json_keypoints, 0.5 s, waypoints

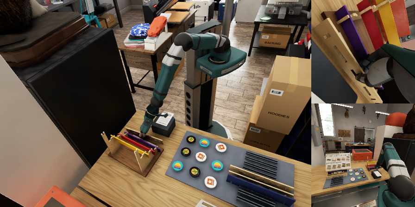R 119 -661 920, -31 -19 -93, 52 -85 0, 1, tips 15 41 123, 23 56 125, 6 57 124. Base. Camera 831 -872 1845, -67 31 -68, 52 84 -13
{"arm": {"points": [156.3, -638.1, 1031.4, 113.3, -652.5, 919.8, 124.3, -670.3, 919.9], "thumb": [15.3, 40.9, 123.2], "index": [23.3, 56.3, 124.8], "middle": [6.4, 57.1, 124.2]}, "base": [0.0, 0.0, 0.000]}

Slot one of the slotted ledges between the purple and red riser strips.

{"arm": {"points": [160.4, -643.3, 1082.3, 118.0, -657.5, 970.5, 128.4, -674.5, 970.5], "thumb": [17.1, 54.1, 118.2], "index": [22.2, 47.4, 121.8], "middle": [5.5, 48.8, 120.4]}, "base": [0.0, 0.0, -0.001]}
